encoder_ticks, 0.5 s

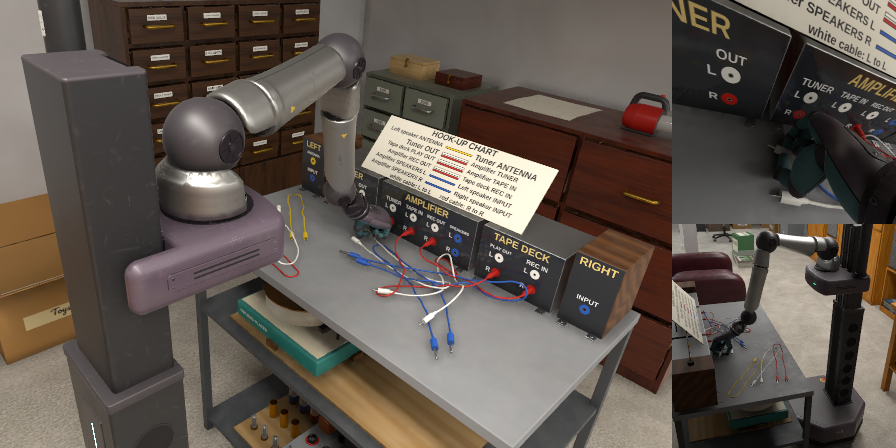R joints -13 79 9 80 39 -30 -7, 655 177 -5, 18 21 -96, 93 -34 10, 0, tips 18 35 105, 19 56 107, 6 44 72, -10 40 64, -21 39 57. Torso joints 819. Base. Camera -328 -666 697, 63 63 -46, 73 -68 6
1900,2946,2150,2957,2495,1702,1964,0,18,35,105,19,56,107,6,44,72,-10,40,64,-21,39,57,819,0,0,2048

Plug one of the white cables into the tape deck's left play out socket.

1900,2919,2147,2982,2508,1704,1960,0,19,49,98,22,42,100,6,44,66,-10,41,58,-21,39,53,819,0,0,2048
